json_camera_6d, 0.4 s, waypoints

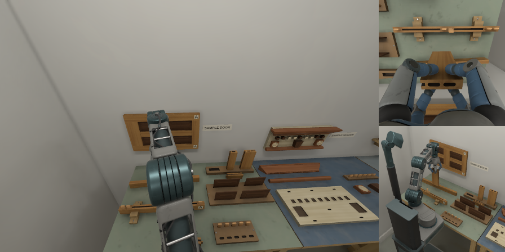R -133 194 657, 0 86 52, -74 -35 57, 28, tips 0 -23 155, 23 0 156, 0 24 156, -24 0 156. Base. Camera 784, 0 -86 -52
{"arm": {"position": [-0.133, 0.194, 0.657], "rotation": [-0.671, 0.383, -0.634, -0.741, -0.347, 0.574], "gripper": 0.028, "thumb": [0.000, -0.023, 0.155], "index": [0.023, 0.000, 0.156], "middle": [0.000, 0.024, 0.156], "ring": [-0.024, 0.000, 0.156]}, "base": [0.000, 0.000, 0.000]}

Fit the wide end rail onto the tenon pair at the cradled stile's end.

{"arm": {"position": [-0.268, 0.218, 0.585], "rotation": [-0.671, 0.383, -0.635, -0.742, -0.345, 0.575], "gripper": 0.013, "thumb": [0.000, 0.012, 0.132], "index": [-0.027, 0.000, 0.111], "middle": [-0.001, -0.027, 0.110], "ring": [0.026, 0.000, 0.112]}, "base": [0.000, 0.000, 0.000]}
